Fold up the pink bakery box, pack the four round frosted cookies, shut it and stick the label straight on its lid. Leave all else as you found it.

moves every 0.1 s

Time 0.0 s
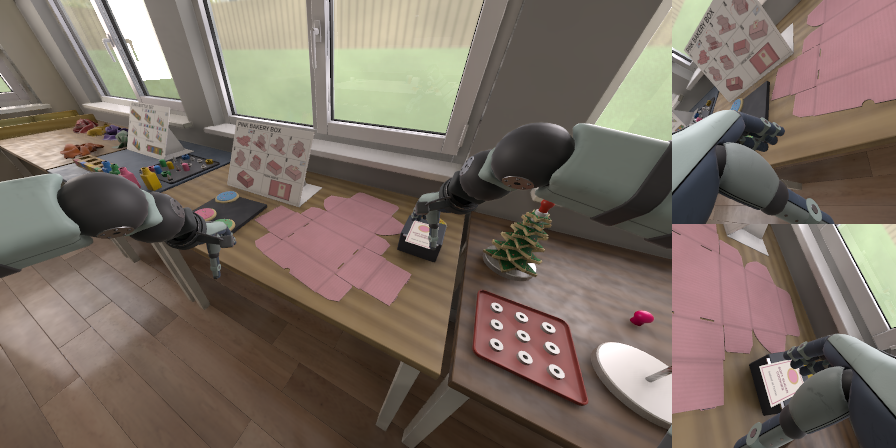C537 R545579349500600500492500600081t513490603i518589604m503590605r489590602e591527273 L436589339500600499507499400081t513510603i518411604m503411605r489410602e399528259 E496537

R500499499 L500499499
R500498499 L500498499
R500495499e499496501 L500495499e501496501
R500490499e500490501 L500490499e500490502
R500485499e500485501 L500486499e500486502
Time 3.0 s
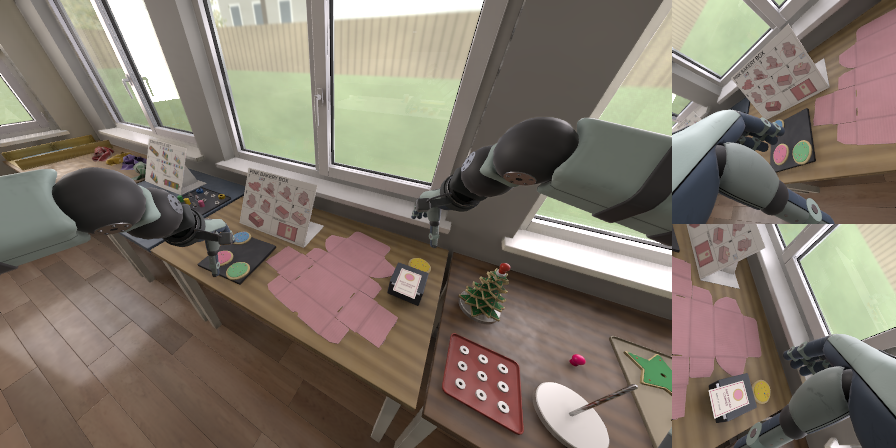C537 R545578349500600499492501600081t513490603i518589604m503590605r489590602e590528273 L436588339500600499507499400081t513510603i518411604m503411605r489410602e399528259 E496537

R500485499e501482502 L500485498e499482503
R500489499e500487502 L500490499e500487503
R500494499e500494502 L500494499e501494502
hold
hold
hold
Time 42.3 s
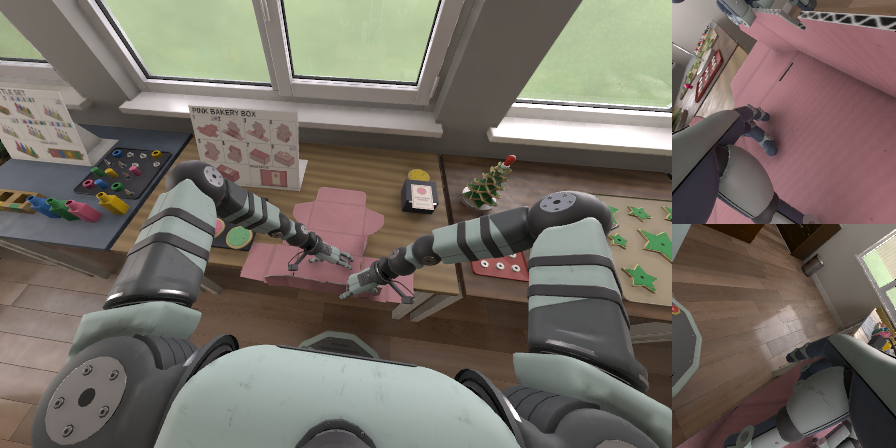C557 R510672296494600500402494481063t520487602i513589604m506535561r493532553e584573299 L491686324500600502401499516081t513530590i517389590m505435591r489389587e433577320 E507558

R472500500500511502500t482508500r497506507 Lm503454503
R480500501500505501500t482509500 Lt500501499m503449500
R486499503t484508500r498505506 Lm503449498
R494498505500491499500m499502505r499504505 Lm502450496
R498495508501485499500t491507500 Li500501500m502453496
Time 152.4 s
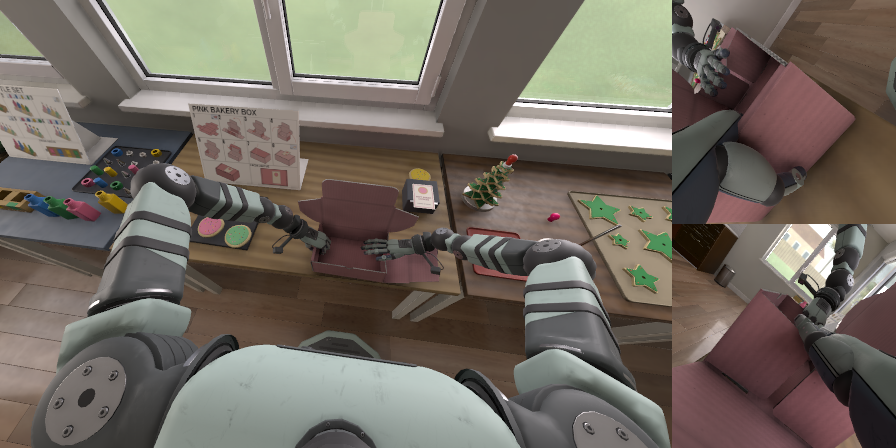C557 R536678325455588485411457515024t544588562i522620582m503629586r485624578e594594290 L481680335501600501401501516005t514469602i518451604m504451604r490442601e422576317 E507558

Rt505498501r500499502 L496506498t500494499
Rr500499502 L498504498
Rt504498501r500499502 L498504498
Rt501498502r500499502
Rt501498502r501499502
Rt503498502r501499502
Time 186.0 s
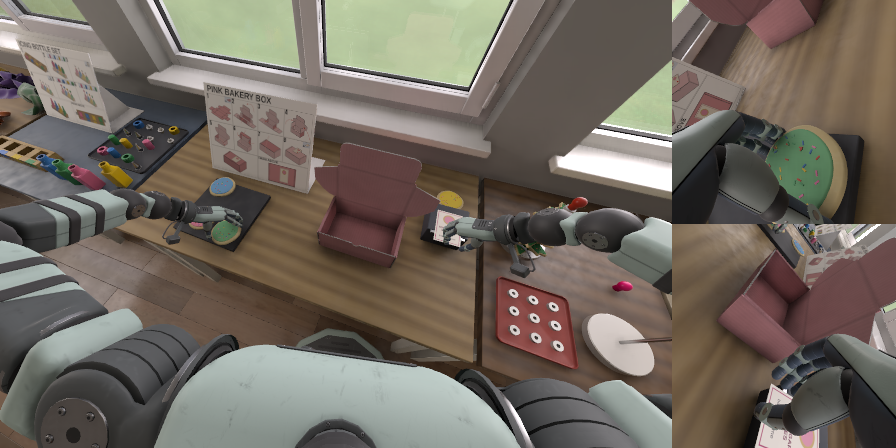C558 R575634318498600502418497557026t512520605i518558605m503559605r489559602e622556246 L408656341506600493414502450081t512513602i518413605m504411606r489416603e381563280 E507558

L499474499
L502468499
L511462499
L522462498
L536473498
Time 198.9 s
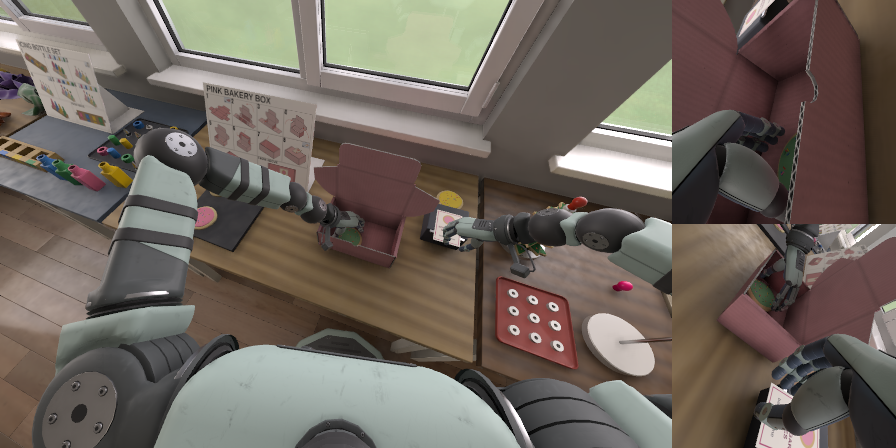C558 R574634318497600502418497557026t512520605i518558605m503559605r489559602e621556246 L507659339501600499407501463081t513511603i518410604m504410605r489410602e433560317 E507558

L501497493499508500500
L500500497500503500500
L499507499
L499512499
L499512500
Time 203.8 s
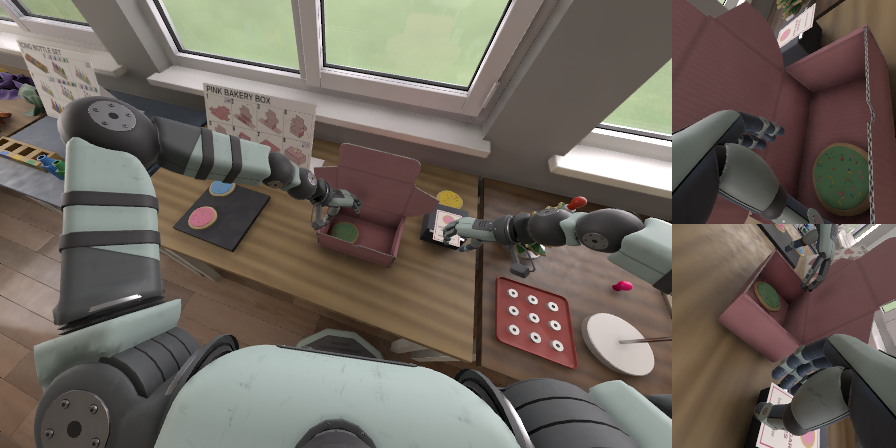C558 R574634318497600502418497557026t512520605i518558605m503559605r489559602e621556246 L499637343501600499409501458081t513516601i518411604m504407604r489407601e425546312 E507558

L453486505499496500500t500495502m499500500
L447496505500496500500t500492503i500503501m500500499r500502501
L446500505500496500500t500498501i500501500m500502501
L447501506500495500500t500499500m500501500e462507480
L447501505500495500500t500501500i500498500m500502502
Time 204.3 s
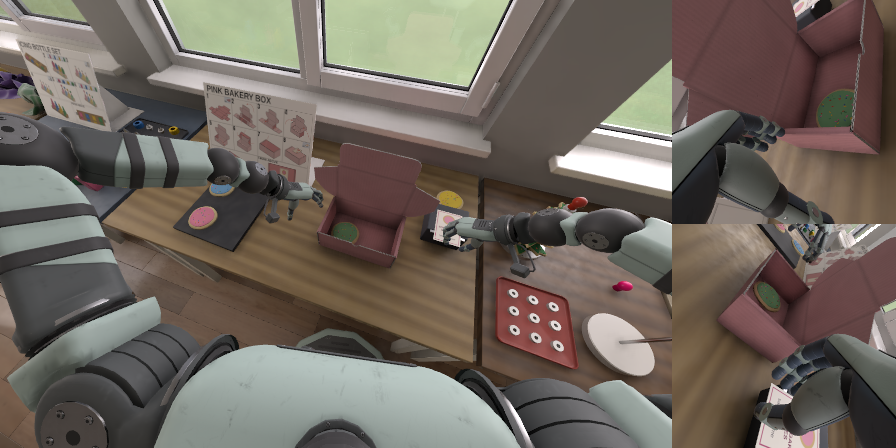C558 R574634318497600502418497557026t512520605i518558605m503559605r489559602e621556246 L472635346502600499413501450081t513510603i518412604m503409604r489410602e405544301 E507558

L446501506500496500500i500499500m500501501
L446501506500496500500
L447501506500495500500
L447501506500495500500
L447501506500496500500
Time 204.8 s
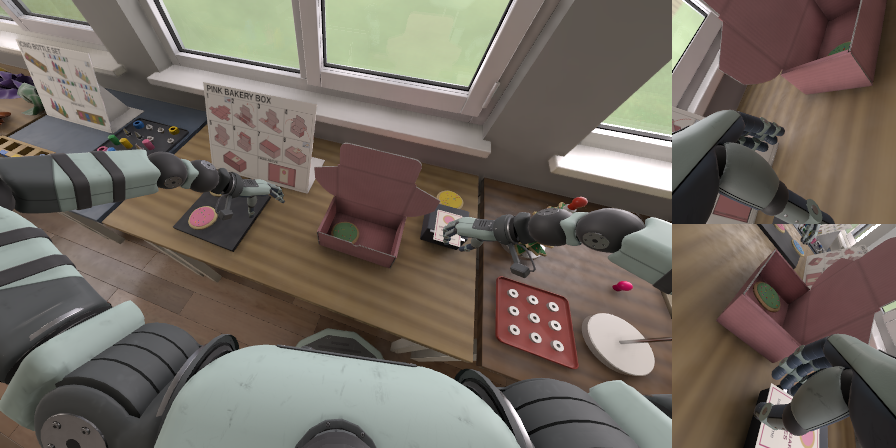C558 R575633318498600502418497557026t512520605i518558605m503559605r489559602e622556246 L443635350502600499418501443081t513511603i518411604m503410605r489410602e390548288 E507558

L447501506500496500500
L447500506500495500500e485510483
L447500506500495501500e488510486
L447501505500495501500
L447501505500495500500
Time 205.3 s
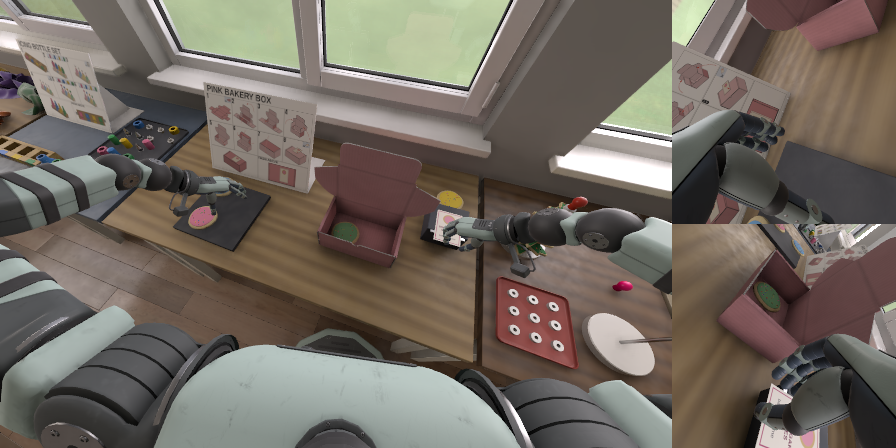C558 R575633318498600502418497557026t512520605i518558605m503559605r489559602e622556246 L416636353502600499423501437081t513511603i518411604m503410605r489410602e382553279 E507558

L447501506500496500500
L447500506500496500500
L449503506500495500500
L455513504500495501500
L464523502500497501500
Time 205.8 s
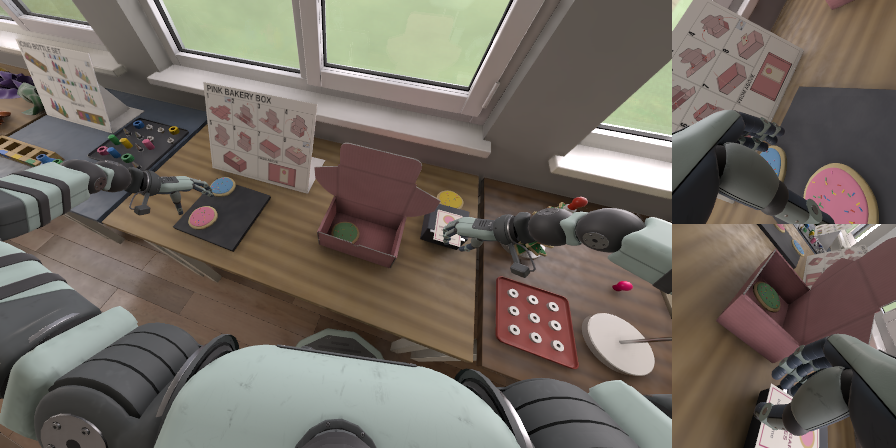C558 R575633318498600502418497557026t512520605i518558605m503559605r489559602e622556246 L387640356502600499429501430081t513511603i518411604m503410605r489410602e381557279 E507558

L481527500500498500500
L496525498
L502514498
hold
hold
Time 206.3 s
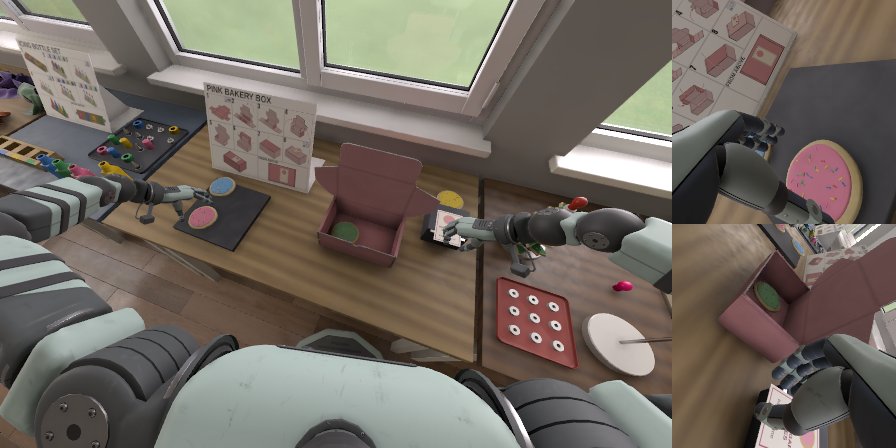C558 R575633318498600502418497557026t512520605i518558605m503559605r489559602e622556246 L384649356502600499429501429081t513511603i518411604m503410605r489410602e382563282 E507558

hold
hold
hold
L501499499
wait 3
L501509499
L500519499
L499523499500500501500
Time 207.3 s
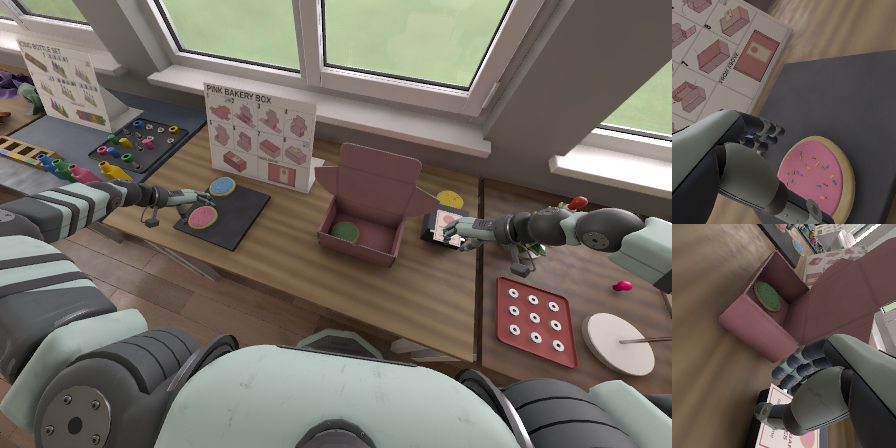C558 R575633318498600502418497557026t512520605i518558605m503559605r489559602e622556246 L384654356502600499429501429081t513511603i518411604m503410605r489410602e382566284 E507558

L500522500
L501517500
L500512499
L500507498
L500506498t499497501
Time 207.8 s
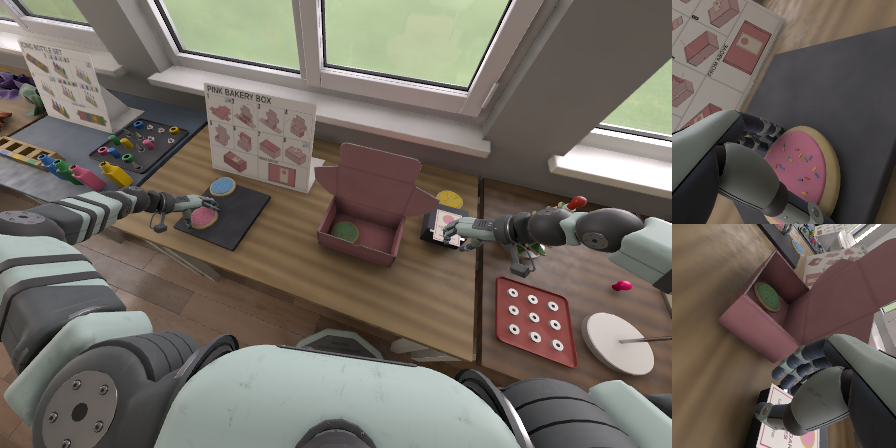C558 R574633318497600502418497557026t512520605i518558605m503559605r489559602e621556247 L384660357502600500429502429081t513513602i518411604m503410605r489410602e383571287 E507558

Lt499496501
Lm500500501
Lt499495502
L500502498m500499500r500501500
L500500498t500492502i500503501m500500501r500505500
L500499499t500489503i500505501m500502500
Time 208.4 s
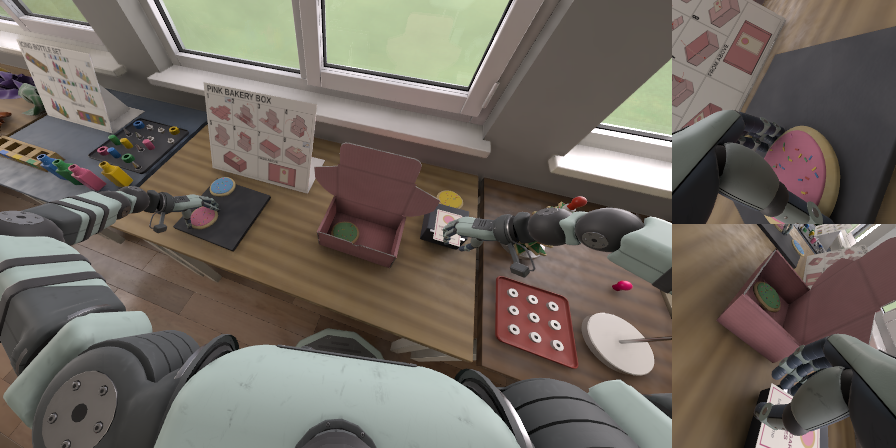C558 R575633318498600502418497557026t512520605i518558605m503559605r489559602e622556247 L384660357502600500429501429081t513512603i518411604m503410605r489412602e383571287 E507558

Lt500489503i500506502
Lm500503501
Lm500503501
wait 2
L500499499
L500498499
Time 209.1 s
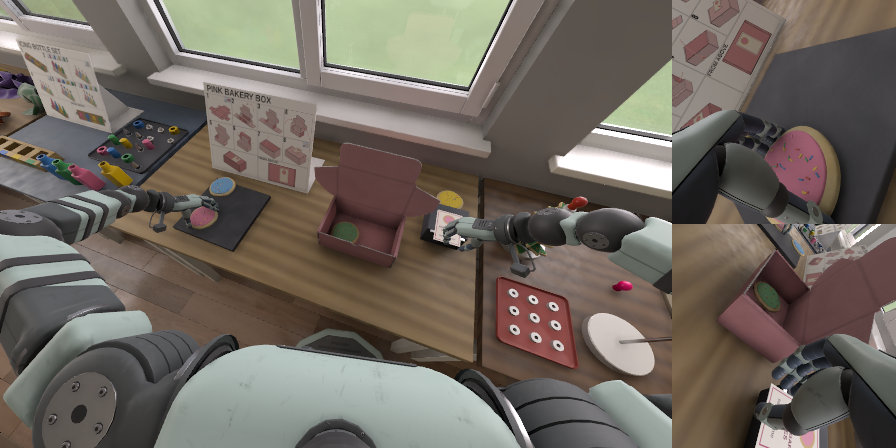C558 R575633318498600502418497557026t512520605i518558605m503559605r489559602e622556246 L384660357502600499429501429081t513511603i518412605m503411605r489413602e384570286 E507558

L500496499
L500495498
L500493498
L501492499
L501494499
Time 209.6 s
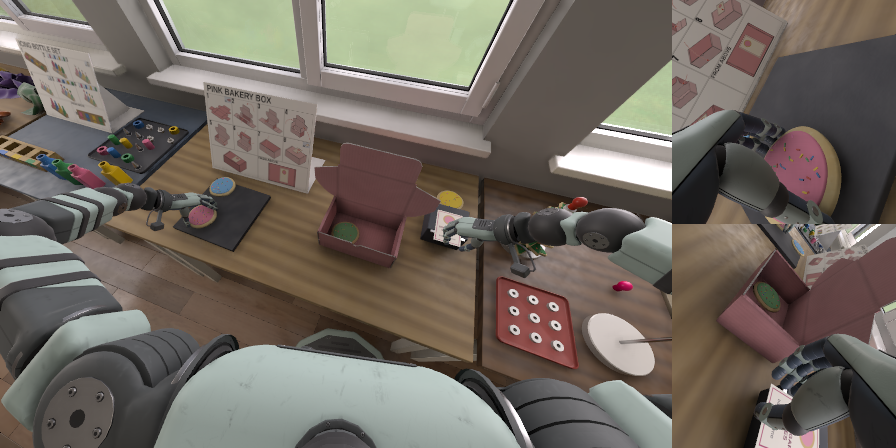C558 R575633318498600502418497557026t512520605i518558605m503559605r489559602e622556246 L384657356502600499429501429081t513511603i518412605m503411605r489413602e383568285 E507558

hold
hold
hold
L506499498500501500500i499504501r501503501
L514499498
L522498497501502500500
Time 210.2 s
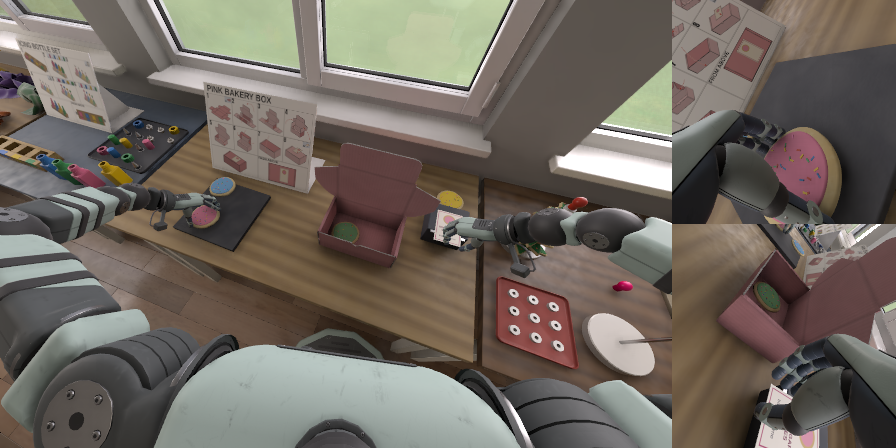C558 R575633318498600502418497557026t512520605i518558605m503559605r489559602e622556246 L388657356502600499428501430081t513512603i518413605m503411605r490413602e383567285 E507558

L528498496501503500500
L535499495500504500500e500495499
L541499495500504500500
L543498495500504500500
L544498495500504500500
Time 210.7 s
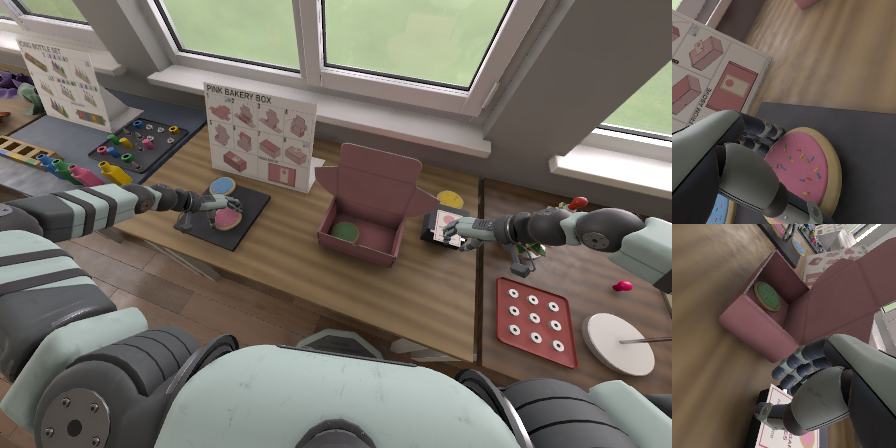C558 R575633318498600502418497557026t512520605i518558605m503559605r489559602e622556246 L408657354502600500424501435081t513512603i518413605m503411605r490413602e383564285 E507558

L543499494500504500500
L543499494500504500500
L543499495500504500500
L544499495500504500500
L543499494500504500500e512498514
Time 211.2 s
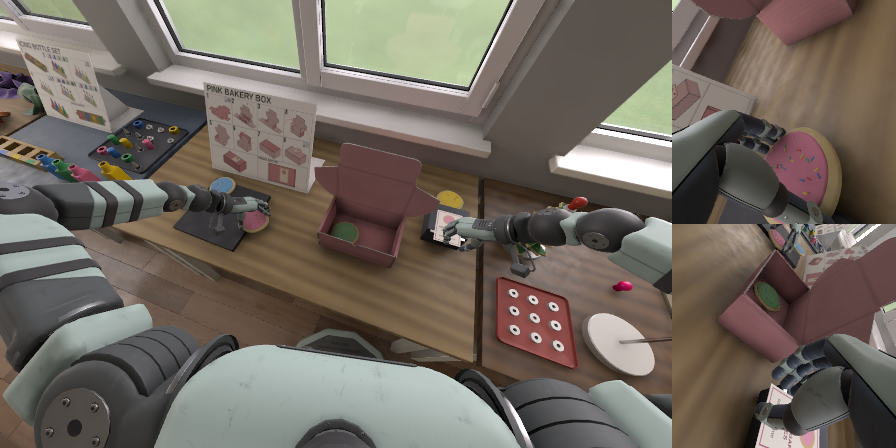C558 R575633318498600502418497557026t512520605i518558605m503559605r489559602e622556246 L432657352501600499419500441081t513512603i518413605m503411605r490413602e388561291 E507558

L543500494500504500500e513501515
L542501495500504500500
L542502495500504500500
L543502495500503499500
L542503495500503499500
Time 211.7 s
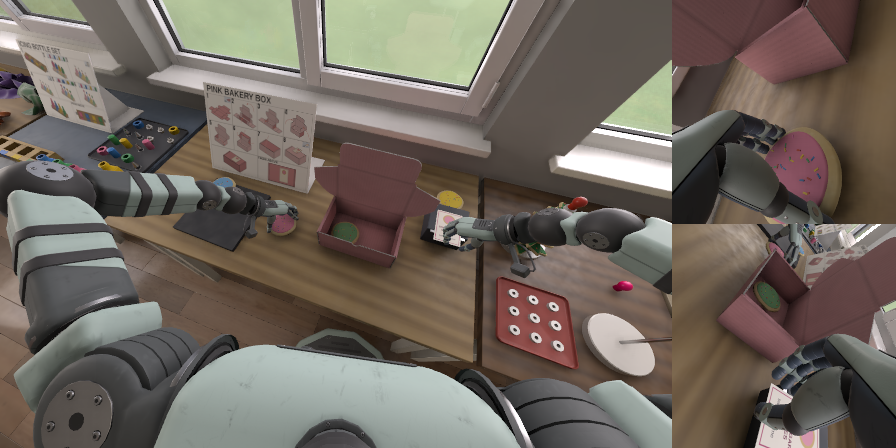C558 R575633318498600502418497557026t512520605i518558605m503559605r489559602e622556246 L455659349502600499415501447081t513512603i518413605m503411605r490414602e397561300 E507558

L536503496501503500500
L530503497501503500500
L522502497
L515501498500501500500
L507500498
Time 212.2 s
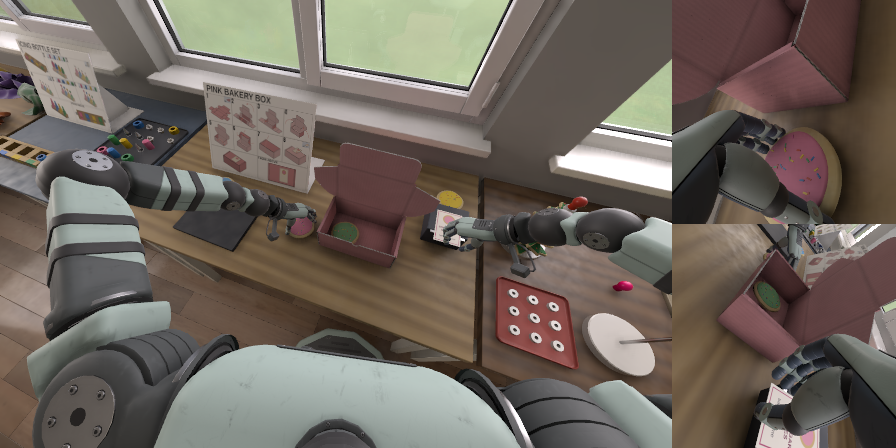C558 R574633318498600502418497557026t512520605i518558605m503559605r489559602e621556246 L469660348501600499413501450081t513512603i518413605m503411605r490414602e406561307 E507558

hold
L499499499
hold
Li500502501m501501500r499502501
hold
hold
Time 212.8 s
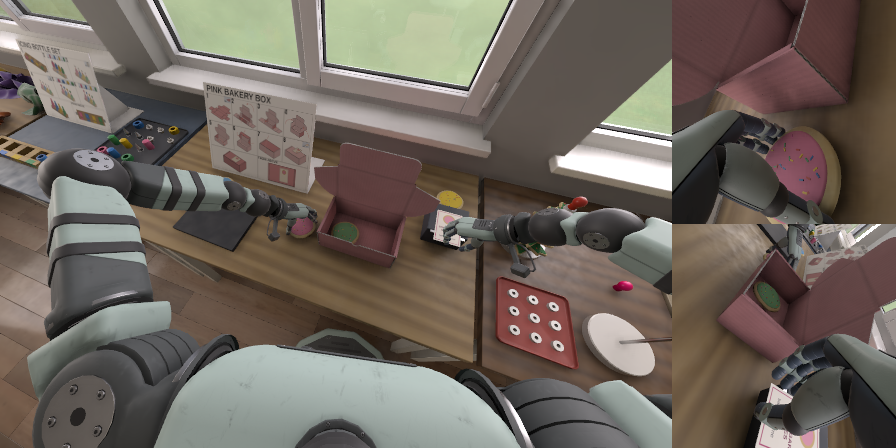C558 R574633318498600502418497557026t512520605i518558605m503559605r489559602e621556246 L469660348501600499413501450081t513511603i518412605m504410605r489413603e406562307 E507558

L499499500
Lt499491502i499505501m500503500r501502500
L499499499
hold
Lt500492502i500503501m500501500
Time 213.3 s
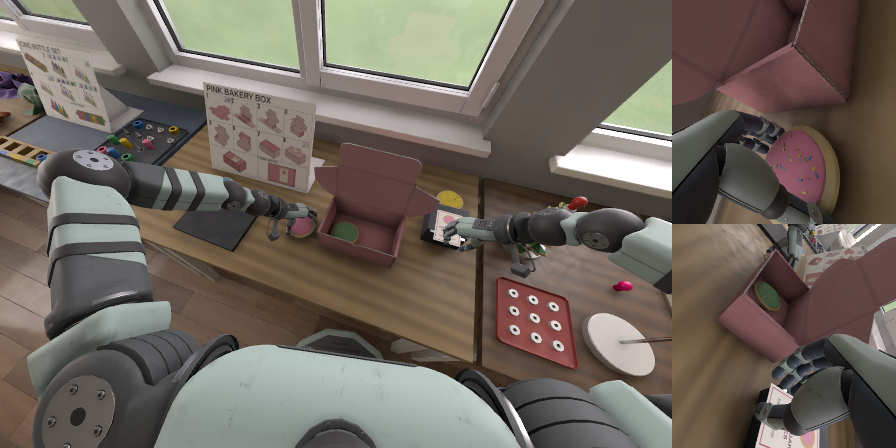C558 R574633318498600502418497557026t512520605i518558605m503559605r489559602e621556246 L469660348501600499413501450081t513511603i518412604m504410605r489413602e406561307 E507558

L500496499t500496501i500501501m501500500r500501500
L500491499t500497501
L499484499i499501500
L499477499t500498501m499500500e494489494
L501469498r501501500
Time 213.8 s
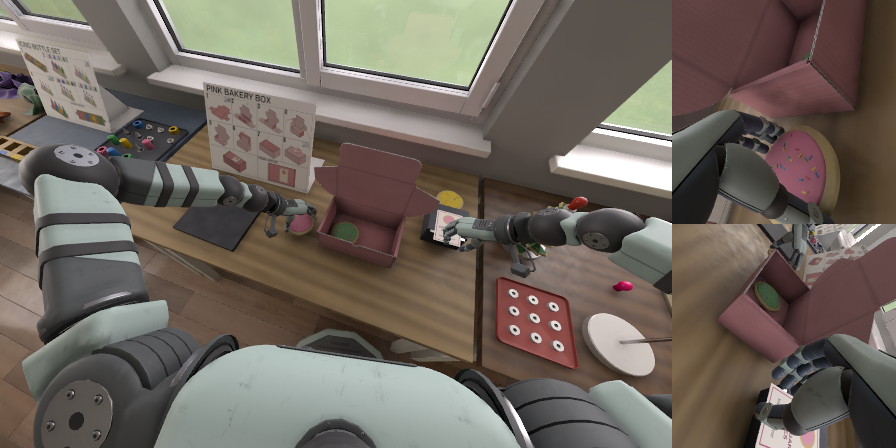C558 R574634318497600502418497557026t512520605i518558605m503559605r489559602e621556246 L468654348501600499413501450081t513512603i517411604m504410604r489413602e404558305 E507558

L504463498t500494502i500503501m500502500
L512464497t500490503i500505502r501502500
L524471495500501500500
L533482493t499490503i500506502m500503501r500503501
L538492493500501500500t499490503i500507502m500504502
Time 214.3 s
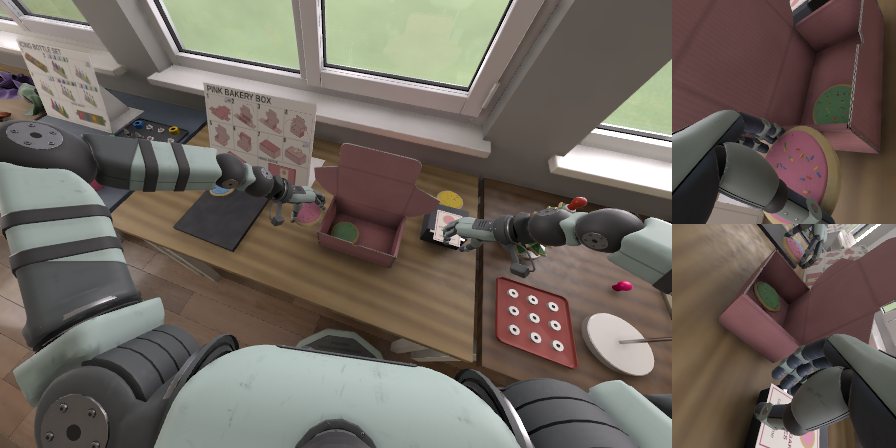C558 R575634318498600502418497557026t512520605i518558605m503559605r489559602e621556246 L478639346501600499413501451081t513511603i518412605m504410604r490413602e408548304 E507558

L540498493500501500500
L540499492500501500500i499505502e530502515
L539500492500501500500t500492502i499504501m500502500r500501500
L539501492500501500500t500493502i500503501
L533504493
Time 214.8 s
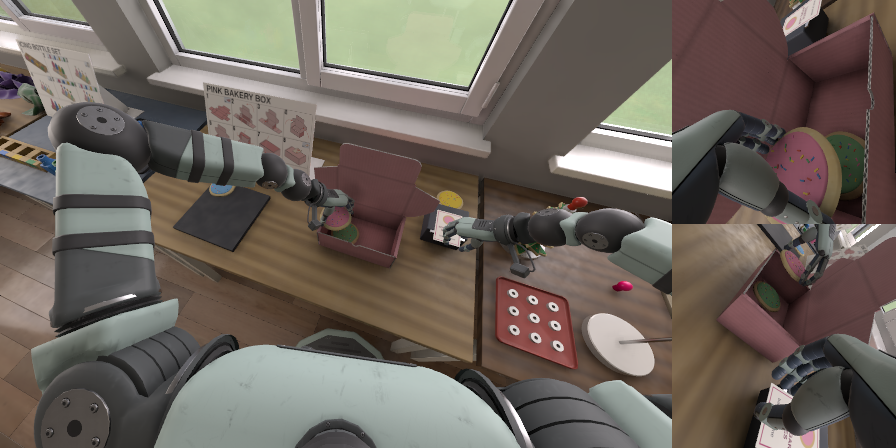C558 R574634318498600502418497557026t512520605i518558605m503559605r489559602e621556246 L500639343501600498412500453081t513512603i518413605m503411605r489413602e424547312 E507558

L519510496501501499500t500489503i500503501m500502500r501502500
L508514498t500488503i499505501
L501516499
L499519499500500500500m500503501r500503501
L498526500
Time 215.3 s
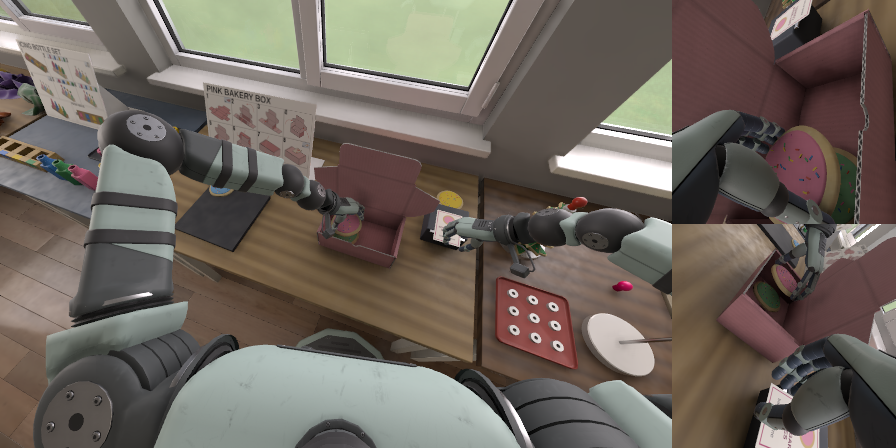C558 R574634318498600502418497557026t512520605i518558605m503559605r489559602e621556246 L506647342501600499411501454081t513511603i518412604m503410605r490413602e430553315 E507558

L499528500
L499526499t499491502m500503500r500502501
L499519499
L498514499e500514502
L499508499t499492502i500504501m500502500r501501500
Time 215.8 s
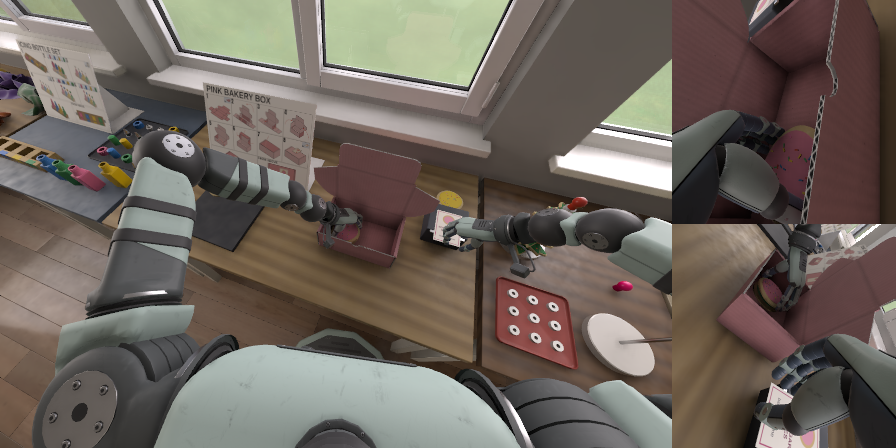C558 R574634318497600502418497557026t512520605i518558605m503559605r489559602e621556246 L506659342501600499411501453081t513511603i517413605m503411605r489413603e432562317 E507558

L499503499t499494502i500503501r501500500
Lt500495502i500502501m500501500
Li500501501
Lt500492502i500503501
Lt500496501i500502500m500501500
Lt499500500i500499500m500501500
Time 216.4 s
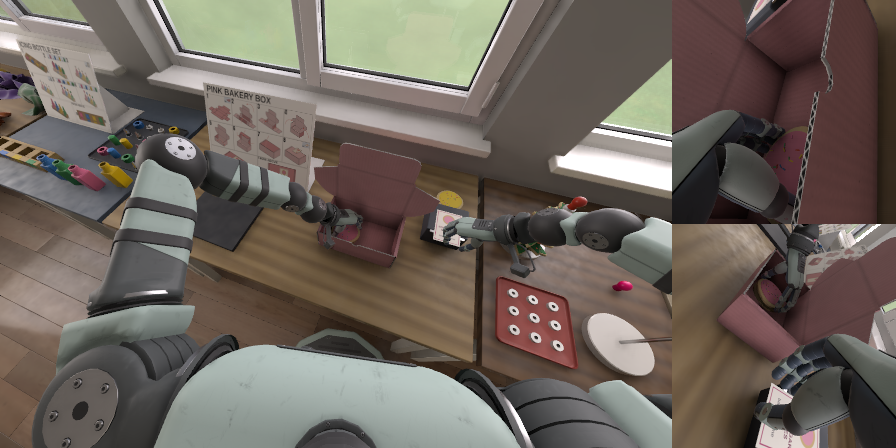C558 R574634318497600502418497557026t512520605i518558605m503559605r489559602e621556246 L506660342502600499412501453081t513512603i518413605m503411605r490413602e432563318 E507558

Lt500501500m500499500r500499500
hold
L498501499t500500499i500498499m500498499r500498500
Lt500501499i500498499m500498499r500498499
Lt500505497i500494497m500495498r500494497
Lt500507496i500491495m500492496r500492496
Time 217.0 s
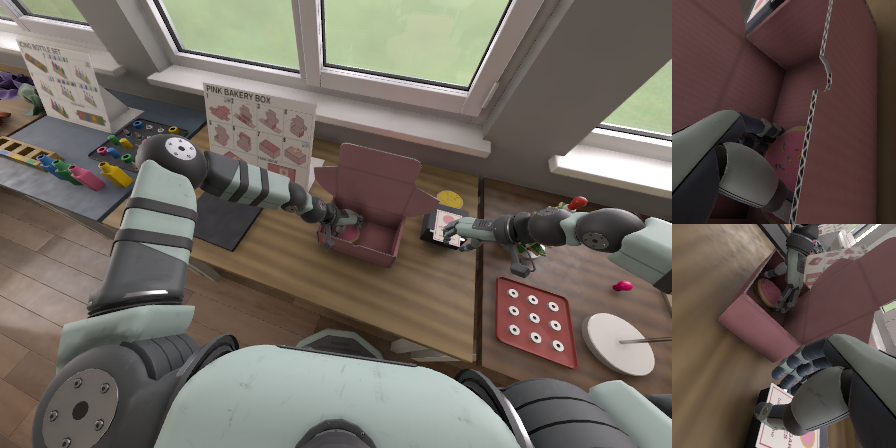C558 R574634318497600502418497557026t512520605i518558605m503559605r489559602e621556246 L506660342502600499411501453081t512517600i518410604m503407603r490408601e432563317 E507558

Li500486491r500492496
Lt500502499i500489492r500495497
Lt500499500i500496497r500497498
Li500501500
Li500502502
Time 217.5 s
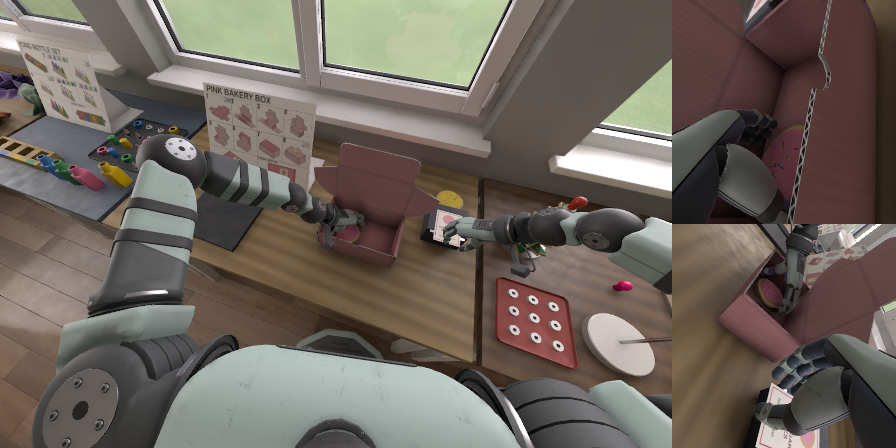C558 R574634318497600502418497557026t512520605i518558605m503559605r489559602e621556246 L506660342501600499412501453081t513519598i518401598m503401600r490401597e432563317 E507558

Li500502501
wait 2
L499476499
L499454499t500499501i500501501m500503501r500502501
L497445500500499500500t500496503i500504503m500506504r500505503
L491449501500496500500m500505503
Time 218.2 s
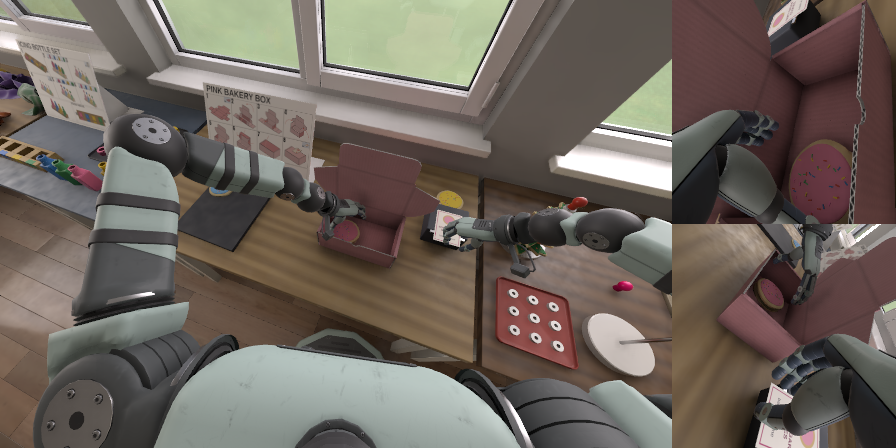C558 R574634318497600502418497557026t512520605i518558605m503559605r489559602e621556246 L505645342501600499412501453081t512518599i518403600m503404602r490403598e429551314 E507558

L475464508500490500500i500506504m500505503r500504503e476479487
L460481514500485500500t500497501i500506503m500505502r500505503
L453493517500482500500t500495502i500504502m500502500
L451499518500481499500t500493502i500504501m500501500
L451501517500481500500t500499500i500501500m500501500
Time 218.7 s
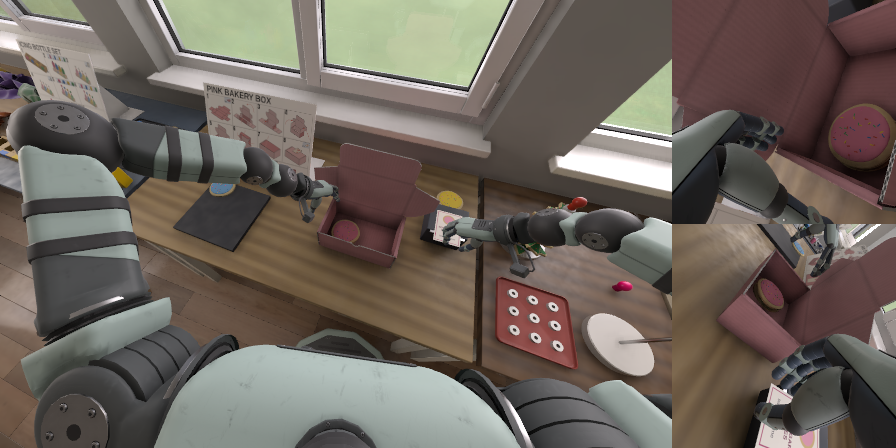C558 R574634318498600502418497557026t512520605i518558605m503559605r489559602e621556246 L486635350502600500428501431081t512512602i518411604m503409604r490409602e414545307 E507558

L452501517500481500500t500499501m500499500
L452500518500481500500t500499500i500501500m501500500e476506488
L451501518500481500500t500493502i500504502m500502501
L451501519500482500500t500501500i500498500m500501501
L451501520500483500500t500499501i500499500m500502501
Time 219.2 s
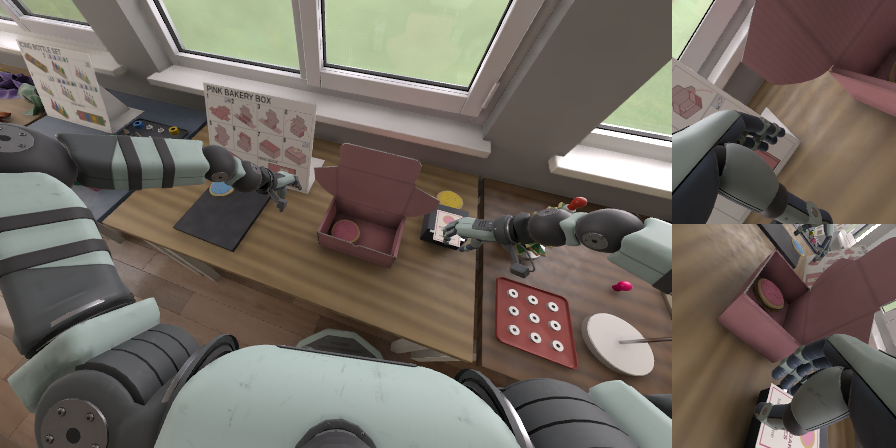C558 R575634318497600502418497557026t512520605i518558605m503559605r489559602e622556246 L459636360502600500457501410081t512508604i517412605m503410605r490410602e402547300 E507558

L451500521500484500500t500502499m500500501
L451500522500485500500t500501500m500499500
L451500522501486500500m500499500
L451500522501486500500e492509496
L451500522500486500500e495509499
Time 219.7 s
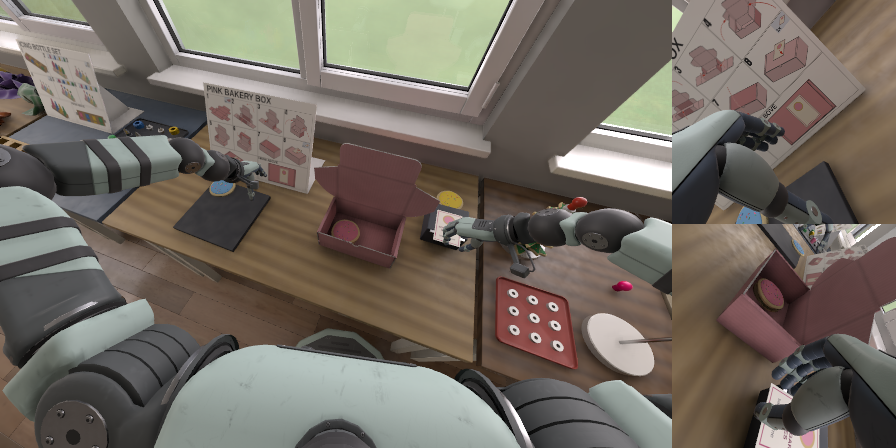C558 R575634318498600502418497557026t512520605i518558605m503559605r489559602e621556246 L435636371502600501481501402081t512510603i518411604m503410606r490410602e395550295 E507558

L451500522500486500500e499508502
L451500522500486501500e502507505
L451500522500486501500
L452499523501486500500
L453502522501486500500
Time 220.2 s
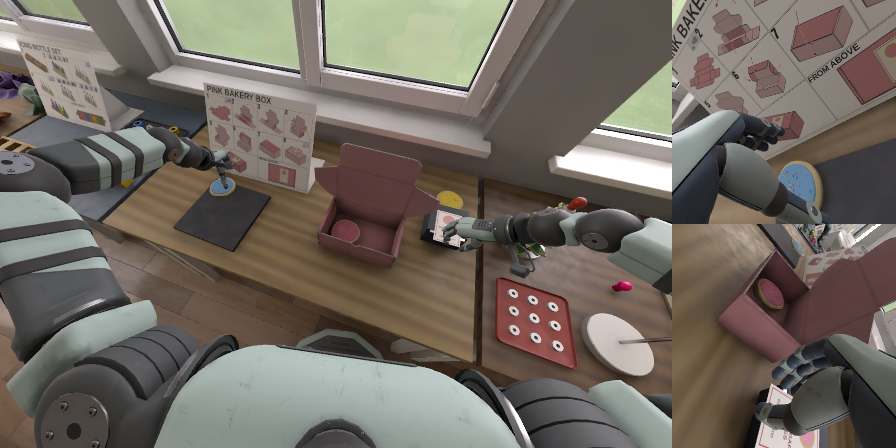C558 R575634318498600502418497557026t512520605i518558605m503559605r489559602e622556246 L405636385502600501510501401081t512511603i518411604m503410606r490410602e396555298 E507558

L459512520500487500500
L468522517500490500500
L483526510501494501500
L495524503
L501514500
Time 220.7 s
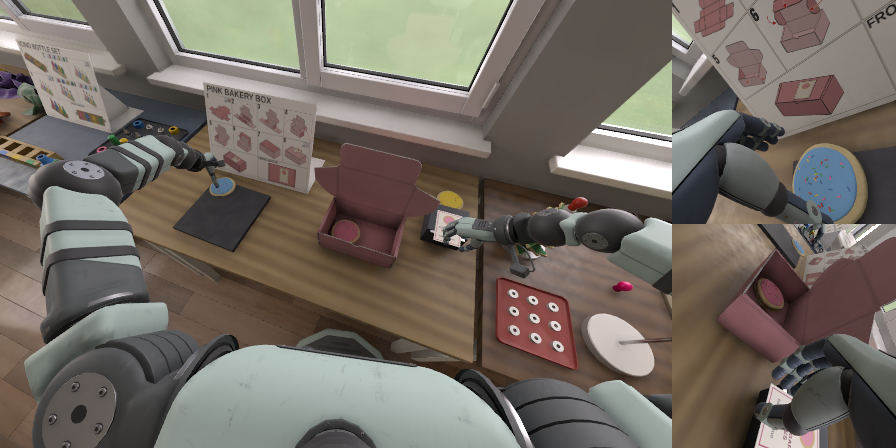C558 R575634318498600502418497557026t512520605i518558605m503559605r489559602e622556246 L392648392501600501525501403081t512511603i518411604m503410606r490410602e402565304 E507558

L501504499
L501499499500500500500
hold
L500499499
L500501499
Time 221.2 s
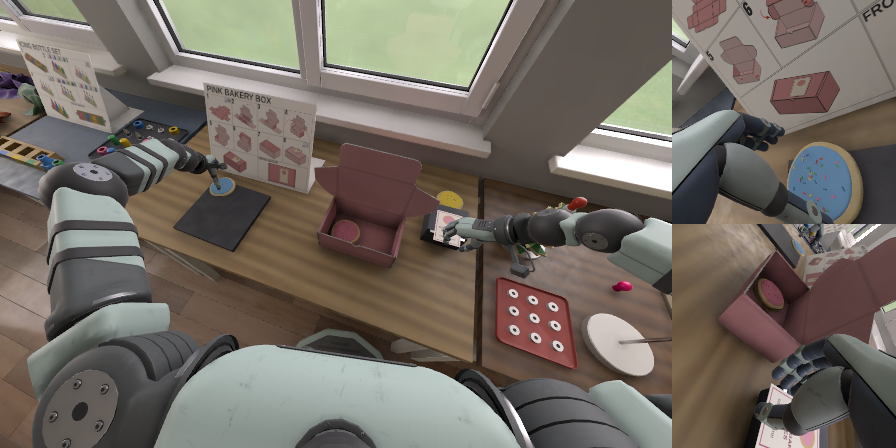C558 R575634318498600502418497557026t512520605i518558605m503559605r489559602e622556246 L392649392501600501525501403081t512511603i518411604m503410606r490410602e402566305 E507558

L499509498
L499518498
L500523498
L500523499
L500518499
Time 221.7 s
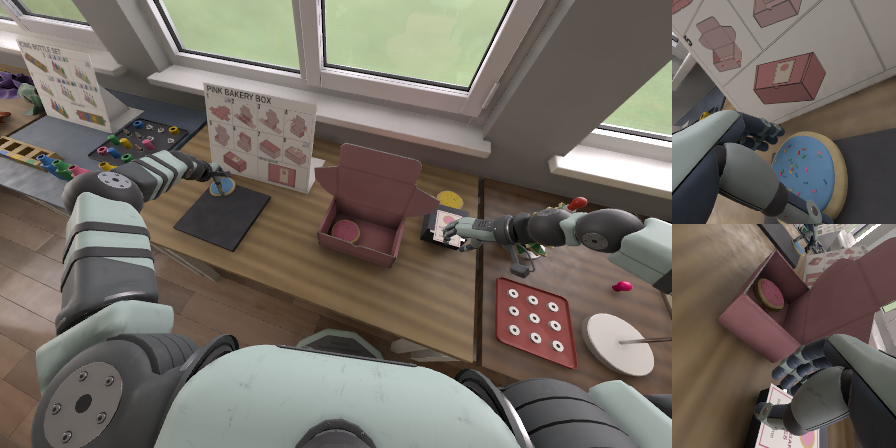C558 R575634318498600502418497557026t512520605i518558605m503559605r489559602e622556246 L392658392501600501525501403081t512511603i518411604m503410606r490410602e404573307 E507558

L500513499
L500508498m500501500
Lt501497501
hold
Lt501496502
Lt501495502m500502500
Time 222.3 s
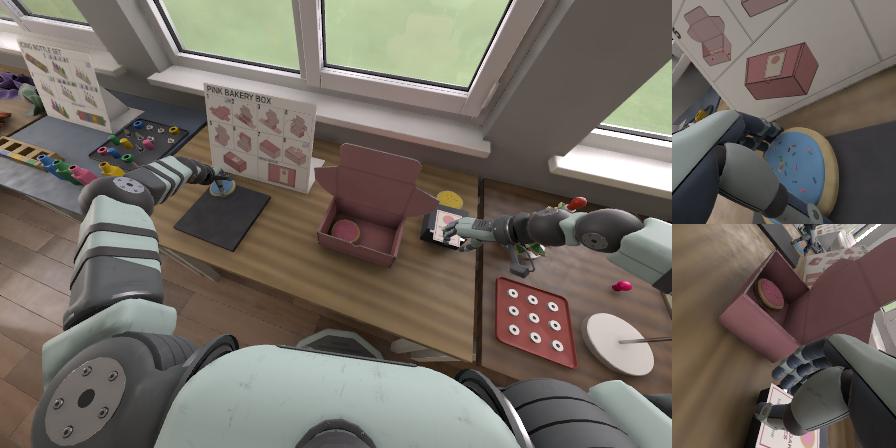C558 R574634318498600502418497557026t512520605i518558605m503559605r489559602e621556247 L392661393501600502525501403081t512514602i517410604m503410605r490410602e405576308 E507558

L500501497t501494502
L500500497r500502500
L499500498t500492503i500504502m500503501r500505500
Lt500488503i500507502m500505501r500506500
hold
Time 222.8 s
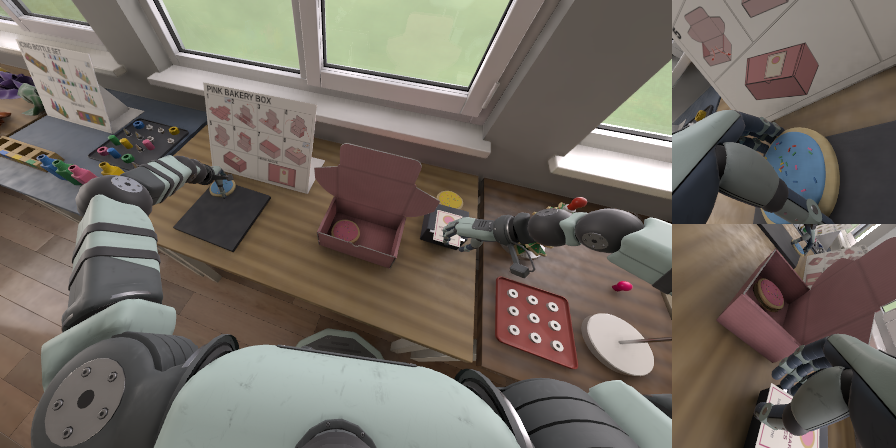C558 R575634318498600502418497557026t512520605i518558605m503559605r489559602e621556246 L392661392501600501525501403081t513513602i518412604m503410605r490414602e405575307 E507558

Lt500487504r500501500
Lr500502500
hold
hold
L500499498
